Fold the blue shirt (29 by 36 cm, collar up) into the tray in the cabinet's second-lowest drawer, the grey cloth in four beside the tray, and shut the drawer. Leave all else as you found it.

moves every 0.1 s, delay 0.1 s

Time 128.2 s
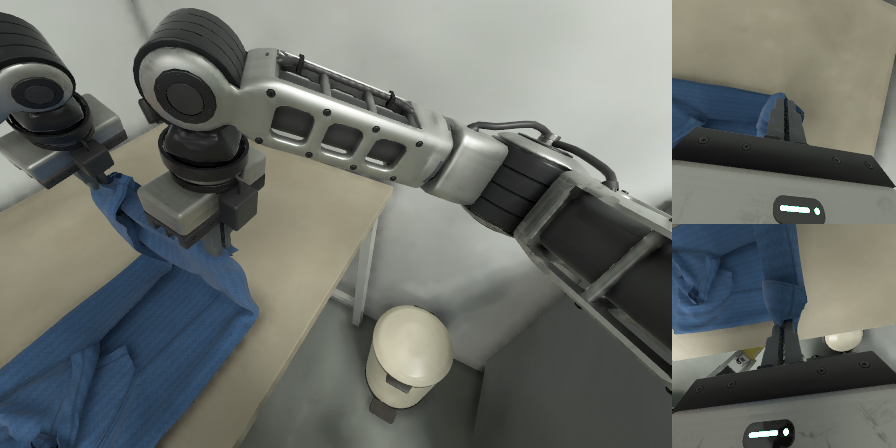C548 R461572305475597506548507587004e542545304 L407571336462586532550490586003e377533268 E500548

R488485480499499503500e489488500 L488486479501500500500
R488485480499500503500e492483501 L488486480502501500500
R489487481500500502500e491484500 L489486482
R491489483500500502500e493484500 L491488484502500500500
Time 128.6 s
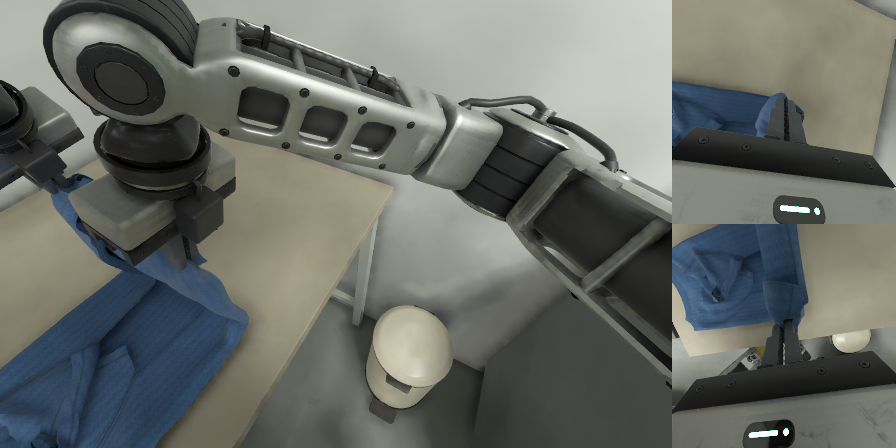C548 R456565296472596505547509588004e538539304 L402564327462586535551488585003e372530258 E500548

R493491487e495486500 L493491487
R495493491e497489500 L494493491
R497496495499499501500e498492500 L497496495
Re500499500
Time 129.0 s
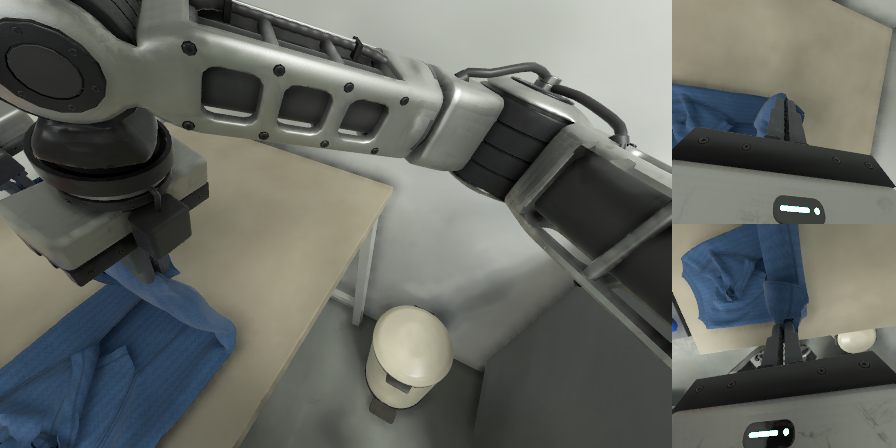C548 R453561290470595505547510588004e535533304 L399560321462585536551486585003e370529251 E500548

R500500501500500500500
hold
hold
hold
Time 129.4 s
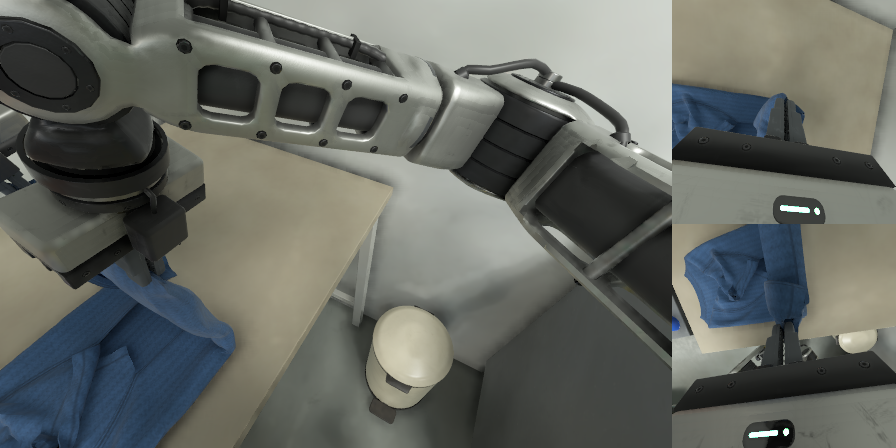C548 R452561290470595505546510588004e535533304 L398560321462585536551487585003e370529250 E500548

hold
hold
L499500500
hold
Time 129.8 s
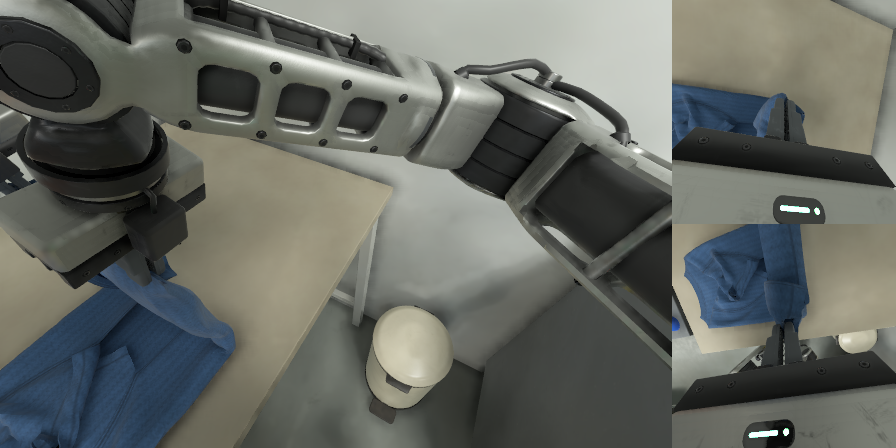C548 R452561290470595505547510588004e535533304 L398560321462585536551487585003e370529250 E500548

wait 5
L501500501
B500500501
B500500502
R501499500 L501500501501501500500 B500500503
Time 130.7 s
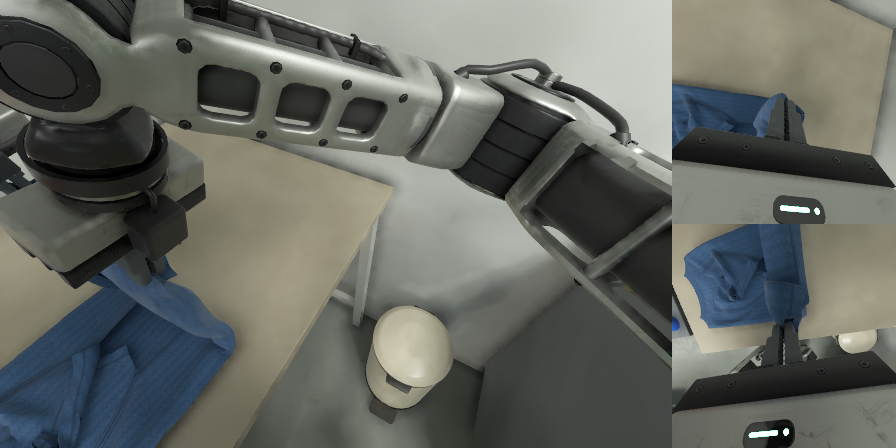C548 R452561290470595505547510588004e535533304 L398560321462585536551487585003e370529251 E500548

R501499501500501500500 B500500504
R502500501 L502500502 B500500505
R502500501500501500500 L503500503500501500500 B500500505
R503500502500501500500 L504500504 B500500506
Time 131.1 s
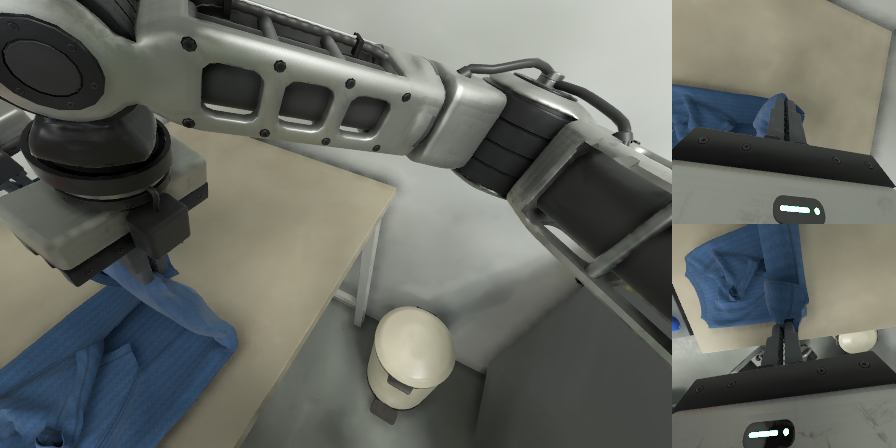C548 R453561290470595505547510587004e535533304 L399560322462585537552486584003e370529251 E500548

R503500502500501500500 L504500504500501500500 B500500508
R503500501500501500500 L504500504500501500500 B500500509
R503500502500501500500 L505500505500501500500 B500500510
R504500503500502500500 L506500506500502500500 B500500510
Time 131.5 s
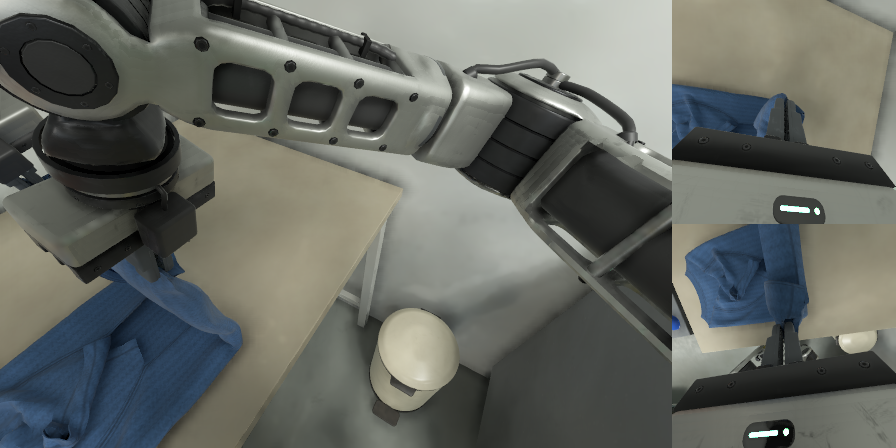C548 R454561291470595506549510587004e536533305 L401560323463585538553486584003e371529253 E500548

R505500503500502500500 L507500506500502500500 B500500511
R505500503500502500500 L508500507500502500500 B500500512
R506500503500502500500 L508499508500502500500 B500500513
R506500503500503500500 L508500508500503500500 B500500514
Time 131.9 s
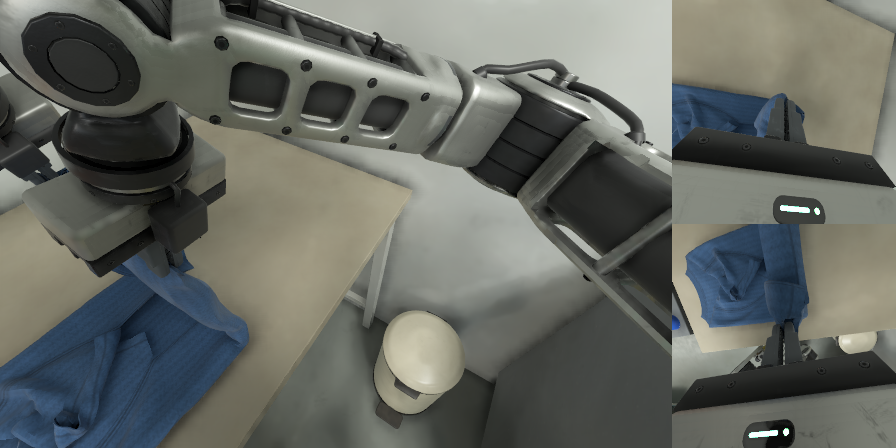C548 R456561292470595507552510585004e539533305 L404560327464585538556487582003e372530258 E500548

R506500504500503500500 L509500508501503500500 B500500515
R507500504500503500500 L511500509501503500500 B500500516
R508500504500503500500 L512500510500503500500 B500500517
R508500504500503500500 L512500510500503500500 B500500517
